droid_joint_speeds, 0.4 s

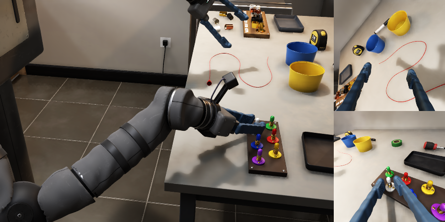R joints 38 13 -46 95 44 -57 -155, 665 79 40, 66 60 -44, 67 -74 -1, 22. L joints 61 76 -61 121 67 -88 -148, 584 456 135, 69 27 -67, -38 -65 -65, 90. Camera 624 -707 547, -18 83 -53, 98 22 1

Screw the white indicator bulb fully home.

[0.52, -0.22, -0.11, -0.35, 0.72, -1.16, 0.47, 0.82, 0.00, 0.00, 0.00, 0.00, 0.00, 0.00, 0.00, 0.28]
